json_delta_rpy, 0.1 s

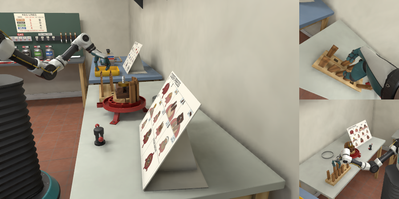R 644 -201 172, 0 1 -100, 79 -62 0, 39, tips 15 20 124, 23 74 125, 7 74 125, -10 40 66, -21 39 60. Base. Camera -319 -1346 454, 75 57 -33, 61 -80 0

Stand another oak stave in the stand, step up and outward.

{"arm": {"position": {"x": 1.7, "y": 6.8, "z": -3.2}, "rotation": {"roll": -0.5, "pitch": -0.1, "yaw": -0.2}, "grip": 0.40}}
